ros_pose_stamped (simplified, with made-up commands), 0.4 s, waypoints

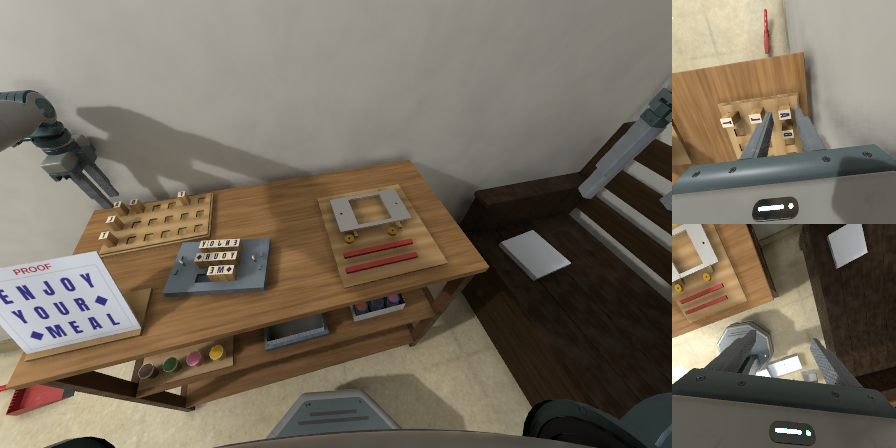R 388 -472 326, 0 0 -100, -30 -96 0, 102. L 706 617 78, -1 -1 -100, 98 19 -1, 41. Base. Camera 133 -5 588, 65 -4 -76, -6 -100 0
right_pose: {position: {x: 0.3884, y: -0.4721, z: 0.3255}, orientation: {x: 0.989, y: -0.149, z: 0.002, w: 0.000}}
right_gripper: {position: 0.1017}
left_pose: {position: {x: 0.7058, y: 0.6171, z: 0.0784}, orientation: {x: 0.637, y: 0.771, z: -0.006, w: 0.000}}
left_gripper: {position: 0.0408}
base: {forward: 0.0000, left: 0.0000, turn_left: 0.000}

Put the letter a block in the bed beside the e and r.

right_pose: {position: {x: 0.3880, y: -0.4721, z: 0.3257}, orientation: {x: 0.989, y: -0.149, z: 0.002, w: 0.000}}
left_pose: {position: {x: 0.7072, y: 0.6181, z: 0.0769}, orientation: {x: 0.637, y: 0.771, z: 0.000, w: -0.001}}
